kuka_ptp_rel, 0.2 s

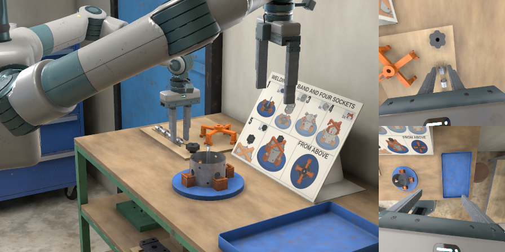R joints 127 41 -112 81 -64 98 -143, 642 -318 363, 0 0 -100, 0 -100 0, 128. L joints 99 46 -116 94 -85 71 -35, 636 326 30, -1 0 -100, -99 -17 1, 37. Torso joints 711. Camera -34 -1571 751, 33 89 -32, 94 -35 0

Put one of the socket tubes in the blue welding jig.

L: PTP_REL {A1 -0.03, A2 0.19, A3 0.07, A4 0.14, A5 -0.04, A6 -0.16, A7 -0.29}
L: GRIP(2.2)
